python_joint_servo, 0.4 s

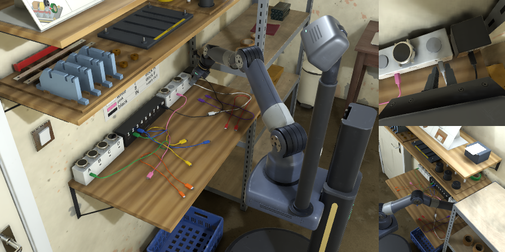R joints 36 62 43 20 53 -44, 675 -365 971, 48 -1 -88, -1 -100 0, 19. Torso joints 528. Base. Camera -216 1255 2085, 39 -69 -60, -88 -48 -1
arm.servo_j([0.623, 1.076, 0.752, 0.353, 0.922, -0.767])
arm.gripper.move(0.019)
torso.move(0.528)
base.move(0.000, 0.000, 0.000)

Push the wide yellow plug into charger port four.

arm.servo_j([0.620, 1.005, 0.802, 0.334, 0.934, -0.724])
